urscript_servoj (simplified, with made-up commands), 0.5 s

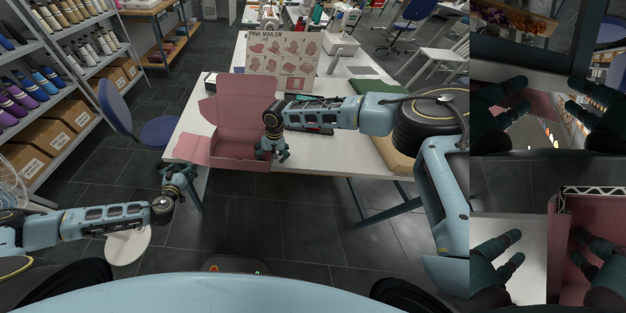R joints 101 19 -124 80 103 -67 -34, 518 -121 815, 0 -10 -99, 2 99 -10, 64, tips 19 -40 125, 19 39 124, -19 41 124, -19 -41 124. L joints 31 64 -84 122 -39 -65 31, 474 243 791, 94 5 -32, -12 97 -19, 44, tips 19 30 114, 19 -30 114, -19 -30 114, -19 30 114. Torso joints 643. Base. Head 3 53. Camera 125 6 1335, 60 3 -80, 6 -100 0
right: servoj([1.7623, 0.3385, -2.1640, 1.4025, 1.8063, -1.1757, -0.5895])
right: rq_move(110)
right: set_thumb([0.019, -0.040, 0.125])
right: set_index([0.019, 0.039, 0.124])
right: set_middle([-0.019, 0.041, 0.124])
right: set_ring([-0.019, -0.041, 0.124])
left: servoj([0.5337, 1.1213, -1.4665, 2.1243, -0.6882, -1.1418, 0.5355])
left: rq_move(154)
left: set_thumb([0.019, 0.030, 0.114])
left: set_index([0.019, -0.030, 0.114])
left: set_middle([-0.019, -0.030, 0.114])
left: set_ring([-0.019, 0.030, 0.114])
set_torso([0.643])
set_base([0.000, 0.000, 0.0000])
set_head([0.0556, 0.9236])

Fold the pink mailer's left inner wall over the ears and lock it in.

right: servoj([1.7494, 0.3198, -2.1746, 1.3818, 1.8035, -1.1861, -0.5888])
right: rq_move(102)
right: set_index([0.019, 0.042, 0.126])
right: set_middle([-0.019, 0.038, 0.126])
right: set_ring([-0.019, -0.040, 0.124])
left: servoj([0.7501, 1.3079, -1.3953, 2.3534, -0.3259, -0.7966, 0.1445])
left: set_thumb([0.018, 0.030, 0.114])
left: set_index([0.019, -0.031, 0.115])
set_base([0.000, 0.000, -0.0003])
set_head([0.0566, 0.9212])
